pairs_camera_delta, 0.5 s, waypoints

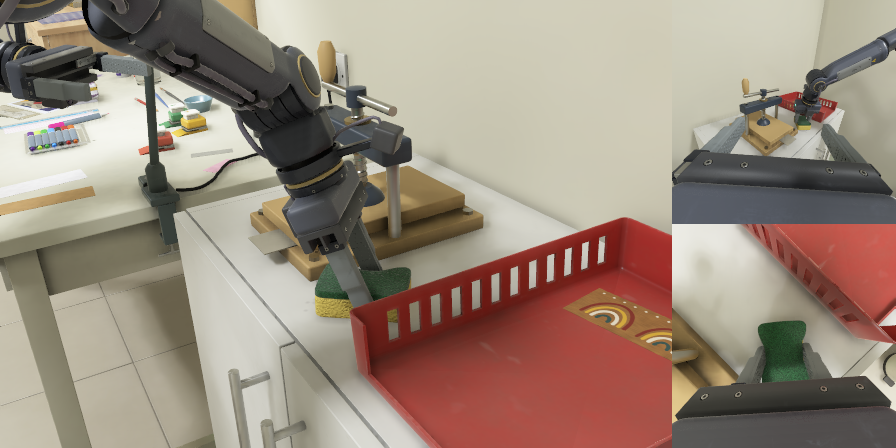R 32 63 736, 40 86 31, -22 42 -88, 51. L -284 -184 883, 92 17 -34, -38 43 -82, 110. Camera 396, -7 -90 -42

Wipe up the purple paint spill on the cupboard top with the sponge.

R: position x=-32 y=+12 z=-16 rotation rx=+0.0 ry=+0.1 rz=-0.1 grip=-1 | L: position x=+0 y=+0 z=-1 rotation rx=+0.1 ry=+0.0 rz=+0.0
